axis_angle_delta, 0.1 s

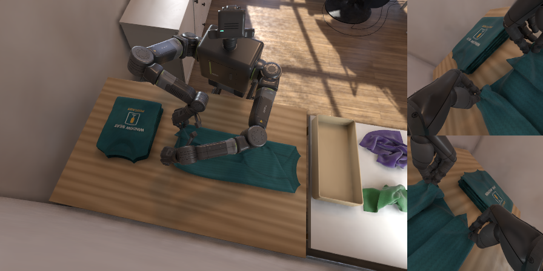R 421 -79 81, 0 0 -100, 55 -83 0, 1, tips 16 34 124, 22 50 125, 6 51 126, -13 47 122, -28 49 110. L 590 -33 82, 0 0 -100, -10 100 0, 0, tips 13 -40 125, 21 -51 126, 2 -50 125, -13 -47 121, -28 -49 110. Base. Camera 795 259 1070, -35 -19 -92, -46 89 -1

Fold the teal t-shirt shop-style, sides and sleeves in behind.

right position: 0.0 0.0 1.3; gripper: 0.0; thumb: 0.4 3.8 -1.8; index: -0.3 -2.2 -1.2; middle: -0.1 -1.0 -0.6; ring: 0.0 0.0 0.0; little: 0.0 0.0 0.0
left position: 0.0 0.0 1.3; thumb: 0.7 -3.8 -2.1; index: -0.2 2.3 -1.1; middle: 0.3 1.0 -0.6; ring: 0.0 0.0 0.0; little: 0.0 -0.1 0.0
